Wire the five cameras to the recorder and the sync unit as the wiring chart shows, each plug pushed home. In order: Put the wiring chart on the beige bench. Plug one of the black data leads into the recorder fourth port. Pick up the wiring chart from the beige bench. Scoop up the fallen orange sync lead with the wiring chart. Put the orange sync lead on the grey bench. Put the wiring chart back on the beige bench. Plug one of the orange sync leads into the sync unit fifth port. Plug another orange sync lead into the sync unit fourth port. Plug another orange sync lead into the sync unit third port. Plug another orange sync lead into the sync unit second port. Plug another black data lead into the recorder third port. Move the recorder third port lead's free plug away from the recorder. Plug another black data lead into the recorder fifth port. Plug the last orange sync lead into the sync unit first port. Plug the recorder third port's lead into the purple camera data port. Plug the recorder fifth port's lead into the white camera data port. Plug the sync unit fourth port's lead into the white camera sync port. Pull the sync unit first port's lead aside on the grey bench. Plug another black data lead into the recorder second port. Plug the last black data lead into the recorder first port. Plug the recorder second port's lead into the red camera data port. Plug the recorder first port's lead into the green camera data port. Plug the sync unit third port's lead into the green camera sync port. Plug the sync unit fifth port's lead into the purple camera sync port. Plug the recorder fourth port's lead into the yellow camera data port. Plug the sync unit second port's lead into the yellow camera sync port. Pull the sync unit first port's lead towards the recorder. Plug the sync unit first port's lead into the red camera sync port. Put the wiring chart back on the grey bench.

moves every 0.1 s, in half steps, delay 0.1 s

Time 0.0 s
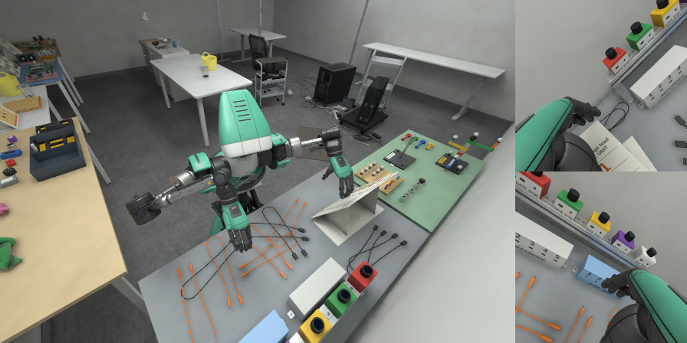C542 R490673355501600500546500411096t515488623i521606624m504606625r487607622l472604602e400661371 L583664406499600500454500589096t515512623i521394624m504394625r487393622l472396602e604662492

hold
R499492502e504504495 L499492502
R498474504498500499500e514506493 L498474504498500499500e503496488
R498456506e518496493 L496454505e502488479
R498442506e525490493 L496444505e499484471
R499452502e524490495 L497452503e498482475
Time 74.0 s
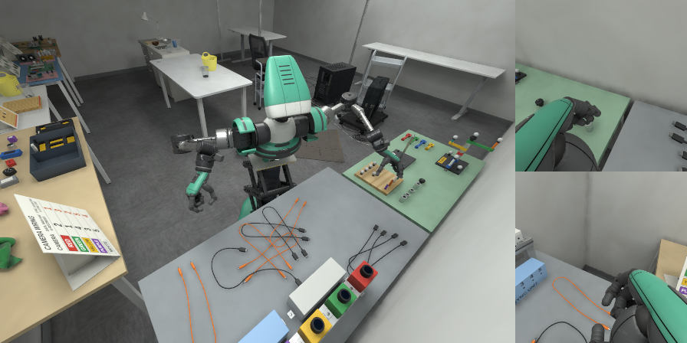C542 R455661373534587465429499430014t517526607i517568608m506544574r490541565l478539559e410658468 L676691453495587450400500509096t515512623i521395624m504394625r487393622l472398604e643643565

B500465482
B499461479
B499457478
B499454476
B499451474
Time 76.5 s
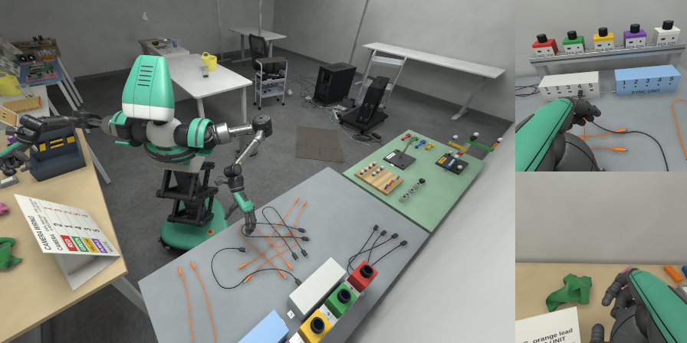C542 R248662419512587452403500475014t517526607i517568608m506544574r490541565l478539559e260658523 L479691375471587459419500559096t515512623i521395624m504394625r487393622l472398603e510643489

B498443470
B498447471
B498449473
B499452475
B499455477
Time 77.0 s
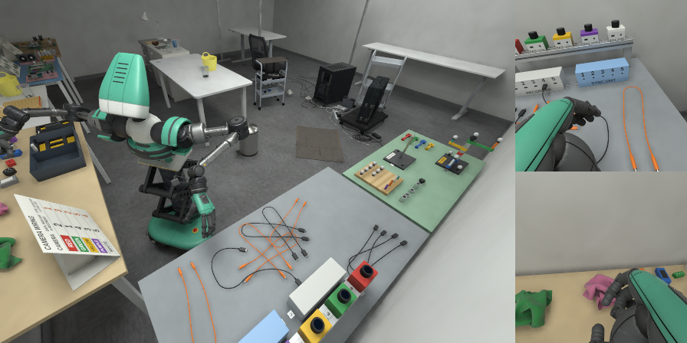C542 R214662439507587451401500485014t517526607i517568608m506544574r490541565l478539559e235658542 L439691373467587462425500566096t515512623i521395624m504394625r487393622l472397603e481643483

B499459479
B499463481
B499467482
B499471484
B500475487
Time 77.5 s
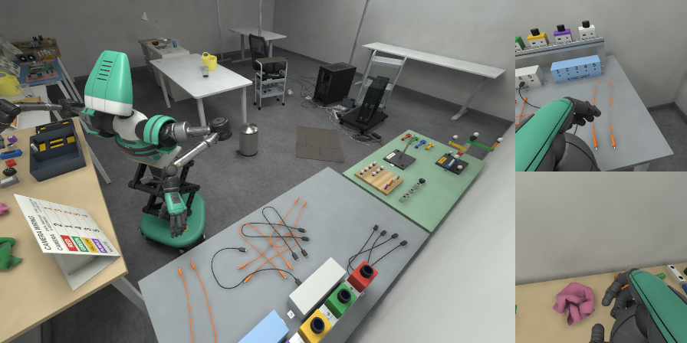C542 R191662456504587451400500492014t517526607i517568608m506544574r490541565l478539559e219658557 L411691374464587465430500572096t515512623i521395624m504394625r487393622l472397603e460643480

B500479489
B500484491
B500488494
B500493497
hold
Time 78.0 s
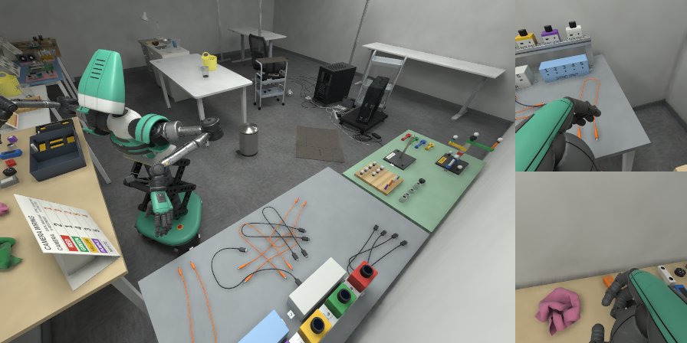C542 R181662464502587450400500495014t517526607i517568608m506544574r490541565l478539559e211658565 L398690375463587466432500574096t515512623i521395624m504394625r487393622l472397603e449643479

hold
hold
hold
hold
L494498500500502500500t500498501i500501501l500501501
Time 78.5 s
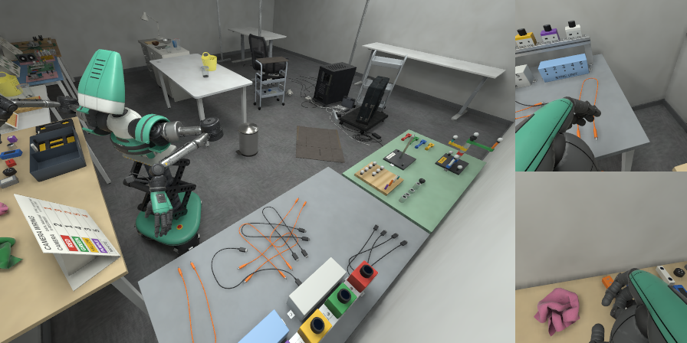C542 R181661464502587451400500495014t517526607i517568608m506544574r490541565l478539559e211658566 L398691375463587466433500574096t515512623i521395624m504394625r487393622l472397603e448643480

L468492496504510498500t500488502i500511502m500506500r500506500l500505503
L438486491509522496500t500483501i500516501m500512500r500512500l500509505
L410478487514536492500m500512500r500511500
L396470484517546489500t500490500i500510500m500512500r500511500l501509504
L389464483518550486500t500490500i500510500m500512500r500511500l501508502
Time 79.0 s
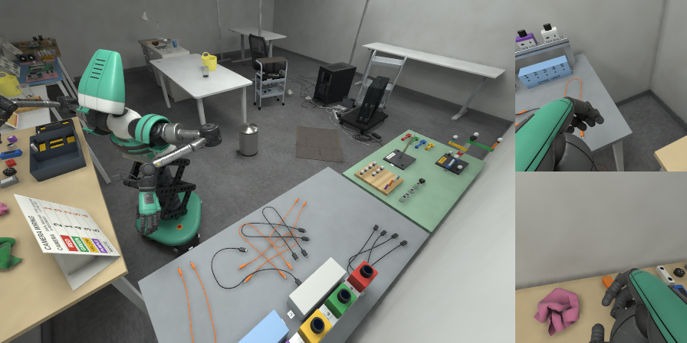C542 R181661464502587451400500495014t517526607i517568608m506544574r490541565l478539559e211658566 L385688374461590479447497584073t515496624i521410625m504405625r487405622l472405607e447646472

L387462483517552484500t500492500i500511500m500512500r500512500l500509502
L385460484515550483500i500504500m500511500r500511500
L385458484513548484500t500496500i500503500m500505500r500505500l500505500
L384456487510546483500t500498500i500502500m500501500r500504500l500504500e400536383
L384456487510546481500t501485498i500510499m500502499e390514394
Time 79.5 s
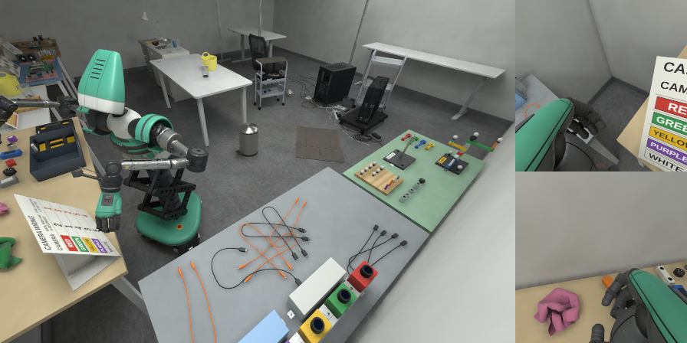C542 R181661464502587451400499496014t517526607i517568608m506544574r490541565l478539559e211658566 L358678371471595507486488598051t515486624i521420626m504420625r487419622l472417609e434661442

L383458489507546480500t500501500i500501500m500501500e385500409
L383460489505546481500t500489498i500505499m500505499e379486422
L383460489502546480500t499506500i500495500m500501500e377474436
L383462489502546478500t500504500i500497500e376464449
L381466490500548478500t500507501e375458463
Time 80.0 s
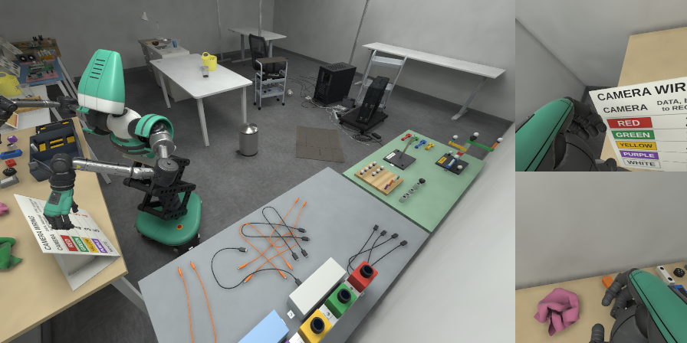C542 R181661464502587451400499496014t517526607i517568608m506544574r490541565l478539559e211658566 L330668368494598521523481595041t515480623i521424625m504423625r487421622l472419609e405660420

L384470491497548477500
L389476492494548479500
L394482494491548478500
L401492495490548480500
L407500495488546481500
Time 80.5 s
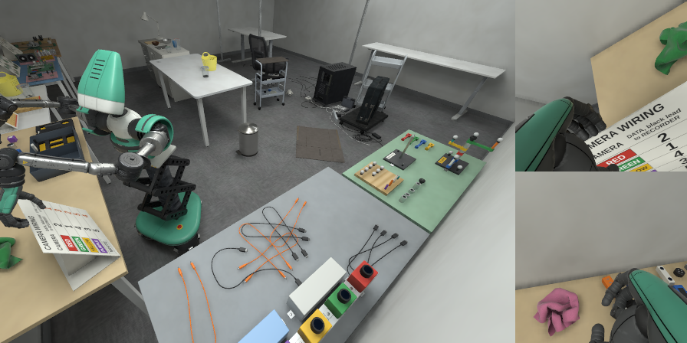C542 R181661464502587451400499496014t517526607i517568608m506544574r490541565l478539559e211658566 L303662366522596515556475579048t515485624i521422625m504422625r487421622l472419609e374649415

L413512494486546482500
L420522496485542485500
L436532496490526491500
L455534495
L476524495
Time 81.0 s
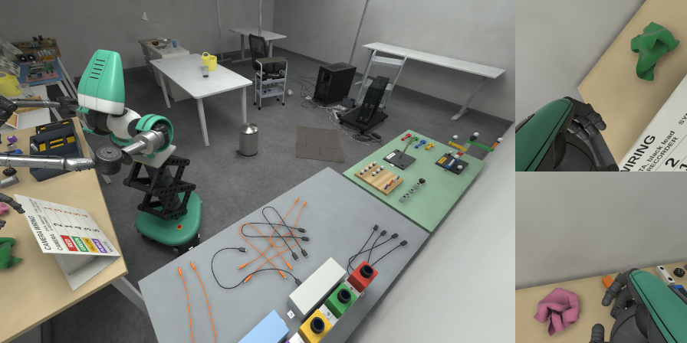C542 R181662464502587451400500496014t517526607i517568608m506544574r490541565l478539559e211658566 L283666365536593498575472560048t515485624i521422625m504422625r487421622l472419609e352645419

hold
hold
hold
hold
L512518502500502500500t500494500i500505500m500505500r500506500l500505500
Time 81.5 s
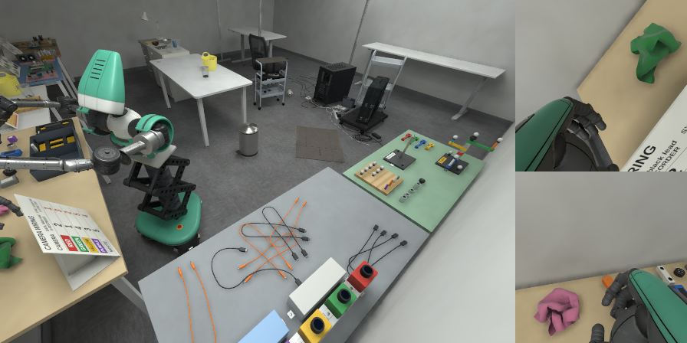C542 R181661464502587451400500495014t517526607i517568608m506544574r490541565l478539559e211658566 L281668364535594497575473560048t515485624i521422625m504422625r487421622l472419609e350646420

L523538504t500489500i500511500m500510500r500511500l500510500
L531558511501502502500t500490499i500504500m500502500r500506500l500506500e559538476
L529564523t500499500m500500501l501500500e561544479
L525564529t500498500i500503500m500503500r500503500l500502500e554544484
L520556527t500495499i500505499m500503499l500504500e542540491
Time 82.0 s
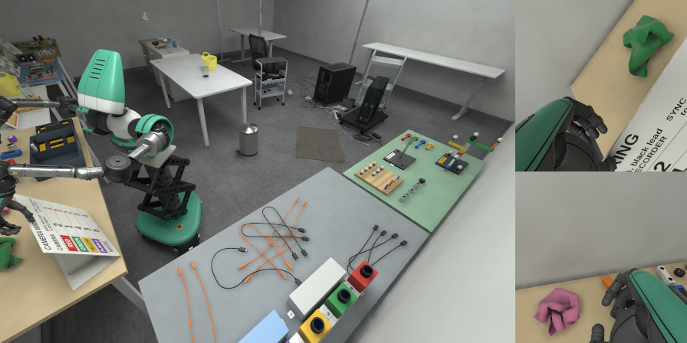C542 R181661464502587451400500495014t517526607i517568608m506544574r490541565l478539559e211658566 L287680367535594497576474559035t515477624i521428625m504427625r487428622l472425610e360653416

L515542520t501492499i500506499m500503499
L512530514t501491498i500505499m500502499r500504500l500506500
L507520508t501491498m500502500
Lt501492498i500503500m500502500r500503500
Lt501492498i500503499m500503500r500502500l500502500
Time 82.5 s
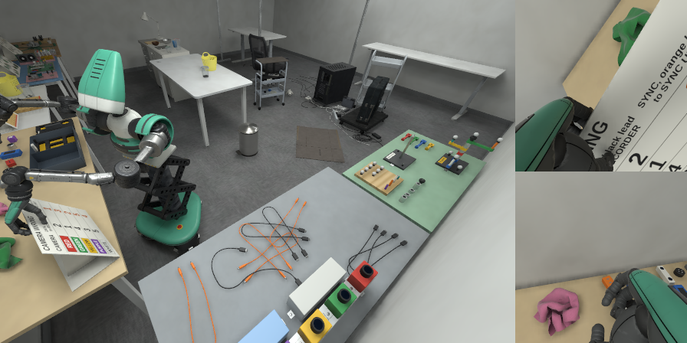C542 R181661464502587451400500495014t517526607i517568608m506544574r490541565l478539559e211658566 L290688371535594497576474559020t515469623i521436624m504432624r487435622l472433610e368660415

Lt501492498i500504499r500502500l500502500
Lt501492498i500504499m500503499r500502500
Lt499509503i500499502m500503501r500506500l501506500
Li500499502l501506500
Li500500502m500502502r500506500l500506500
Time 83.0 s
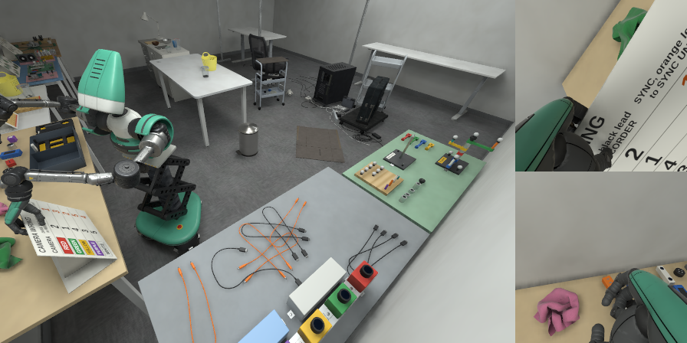C542 R181661464502587451400500495014t517526607i517568608m506544574r490541565l478539559e211658566 L290688371535594497576474559015t515467623i521439625m504436625r487439622l472437610e367660415

Li500504500m500504500r500506500l500506500
Li500505500m500505500r500506500l500506500
Li500506500m500506500r500505500l500505500
Li500505500m500505500
Li500506500m500505500
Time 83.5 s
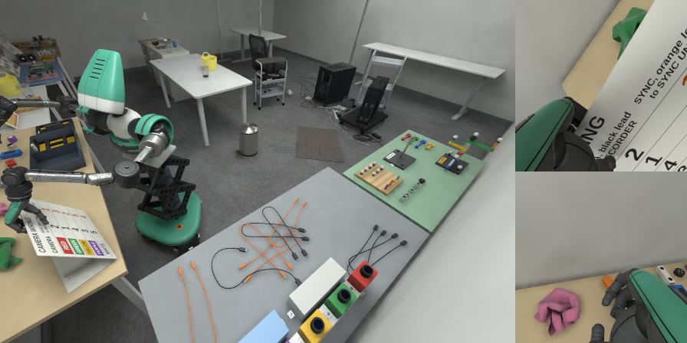C542 R181661464502587451400500495014t517526607i517568608m506544574r490541565l478539559e211658566 L290688371535594497576474559016t514474625i521444626m504442626r487448622l472446610e367660415

Li500505500m500506500
Lt501497500i500503500m500503500
Lt501486497i499505497m500501498r500503500l500502500
Lt503473491i499511494m500503496
Lt504463483i499516490m500507495
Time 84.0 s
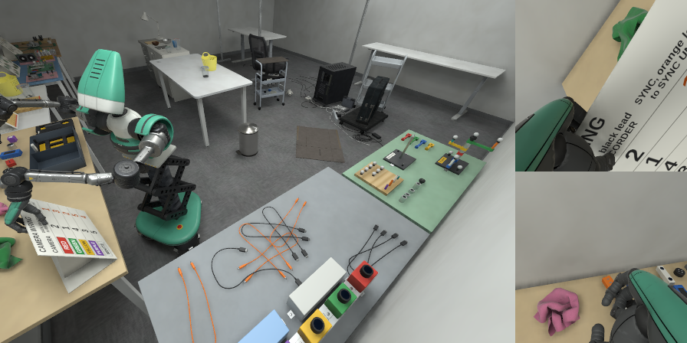C542 R181662464502587451400500495014t517526607i517568608m506544574r490541565l478539559e211658566 L290688371535594497576474559003t515467624i521450625m504448624r487450622l472448610e367660415

Lt504468484i499519490m500507496
Li498522489m501508497r502508496l501503499
hold
Lt504470485i499523489m501509497l502504499
Lr501506497
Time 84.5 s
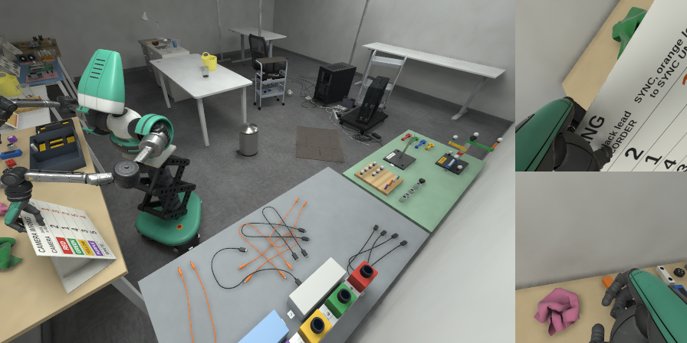C542 R181661464502587451400500495014t517526607i517568608m506544574r490541565l478539559e211658566 L290688371535594497576474559000t516462622i521450625m505450623r488452622l472450609e367660415

Lt503468484l501502499
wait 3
L508494510495500504500
L516488519490500508500
L526484531486500512500
L531482535483500516500
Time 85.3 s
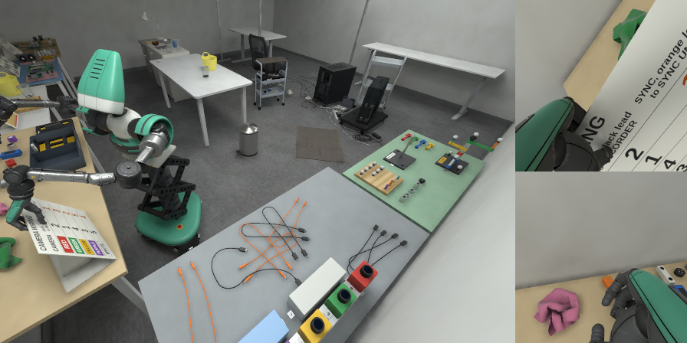C542 R181662464502587451400500495014t517526607i517568608m506544574r490541565l478539559e211658566 L291687373533594495577477560000t516463623i521451625m505451624r488452622l472450609e371660414

L534482540483500516500
L534482540483500516500
L531480539485500515500
L529474534486500512500
L518448523490500508500e527480502
